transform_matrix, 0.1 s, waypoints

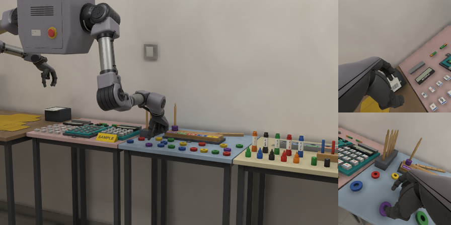R 330 -282 46, -6 29 -96, 100 5 -4, 28, tips 15 17 125, 23 76 126, 5 43 74, -11 40 66, -27 38 60. L 439 462 243, 0 0 -100, -100 0 0, 48, tips 15 -15 124, 23 -78 125, 5 -78 125, -11 -40 66, -27 -38 59. Base. Camera -1507 -1339 526, 87 46 -17, 47 -88 1
right matrix: -0.035 0.998 -0.056 0.330 0.957 0.049 0.286 -0.282 0.288 -0.044 -0.957 0.046; gripper: 0.028; thumb: 0.015 0.017 0.125; index: 0.023 0.076 0.126; middle: 0.005 0.043 0.074; ring: -0.011 0.040 0.066; little: -0.027 0.038 0.060
left matrix: -0.003 -1.000 -0.002 0.439 -1.000 0.004 -0.002 0.462 0.002 0.002 -1.000 0.243; gripper: 0.048; thumb: 0.015 -0.015 0.124; index: 0.023 -0.078 0.125; middle: 0.005 -0.078 0.125; ring: -0.011 -0.040 0.066; little: -0.027 -0.038 0.059
base: 0.000 0.000 0.000

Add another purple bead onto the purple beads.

right matrix: -0.042 0.997 -0.064 0.313 0.958 0.058 0.282 -0.281 0.285 -0.050 -0.957 0.033; middle: 0.005 0.043 0.073; ring: -0.011 0.040 0.065; little: -0.027 0.038 0.059
left matrix: 0.004 -1.000 -0.006 0.440 -1.000 -0.004 -0.004 0.462 0.004 0.006 -1.000 0.243
base: 0.000 0.000 0.001
